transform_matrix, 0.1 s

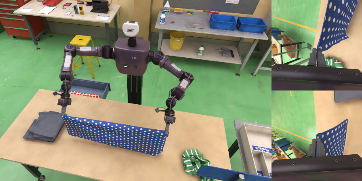R 656 -404 1111, 68 -1 -74, -74 2 -68, 2. L 668 360 1112, 68 -1 -73, -73 -8 -68, 2. Base. Camera 1370 258 2217, -69 -12 -72, -18 98 1
right matrix: -0.015 -0.736 0.677 0.656 -1.000 0.015 -0.006 -0.404 -0.006 -0.677 -0.736 1.111; gripper: 0.002
left matrix: 0.050 -0.732 0.680 0.668 -0.997 -0.076 -0.007 0.360 0.057 -0.678 -0.733 1.112; gripper: 0.002
base: 0.000 0.000 0.000

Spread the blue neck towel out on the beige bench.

right matrix: -0.014 -0.763 0.647 0.634 -1.000 0.015 -0.005 -0.404 -0.006 -0.647 -0.763 1.087; gripper: 0.004
left matrix: 0.052 -0.761 0.647 0.646 -0.997 -0.076 -0.009 0.362 0.056 -0.644 -0.763 1.088; gripper: 0.000
